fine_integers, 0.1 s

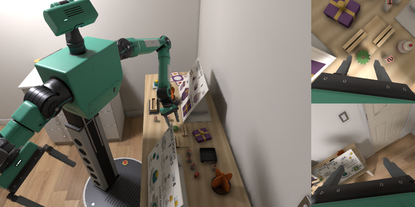R 423 -474 550, 71 24 -67, 18 -97 -15, 110. L 362 299 58, 38 -19 -91, -42 -91 1, 62. Base. Camera 817 -586 1034, -42 65 -63, 87 49 -8
42342,-47444,54969,-26809,-1584,-11601,11000,36173,29888,5773,29015,-6381,6361,6231,0,0,0

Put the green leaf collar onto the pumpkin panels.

42353,-47436,54967,-26806,-1588,-11617,11000,36116,29602,5803,29832,-4414,6123,6231,0,2,3
